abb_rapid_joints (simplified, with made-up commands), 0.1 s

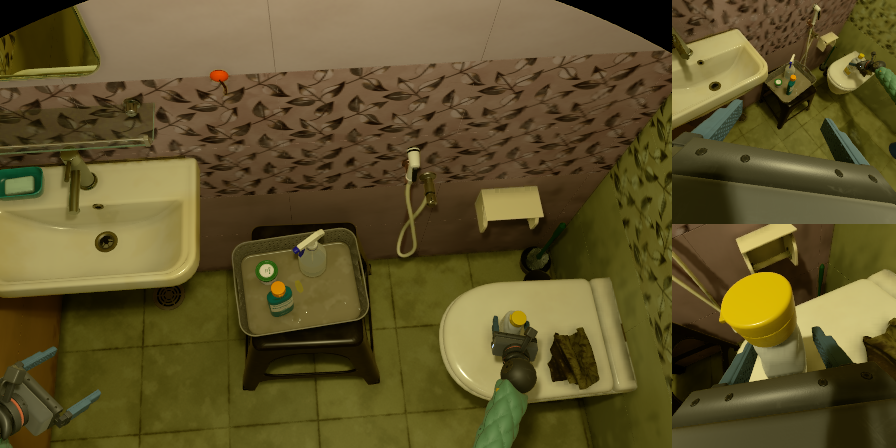R joints 5 35 23 61 -122 32 -34, 707 -911 567, 79 -24 -57, -29 -96 0, 76. L joints 31 11 -10 145 -133 116 2, 576 97 1119, 54 -54 -64, -74 -66 -7, 110. Torso joints 663. Camera 253 -341 2414, 40 -6 -91, -13 -99 1
T_ROB_R: MoveAbsJ [5.3,35.3,23.2,61.2,-122.4,32.0,-34.3], v10, fine, tool0;
T_ROB_R: g_MoveTo 75.5;
T_ROB_L: MoveAbsJ [31.3,11.0,-9.6,144.6,-132.9,115.7,2.4], v10, fine, tool0;
T_ROB_L: g_MoveTo 110.0;
Set_torso [662.6];

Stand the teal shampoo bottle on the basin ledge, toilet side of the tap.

T_ROB_R: MoveAbsJ [4.6,35.2,23.5,62.2,-122.8,32.3,-33.6], v40, fine, tool0;
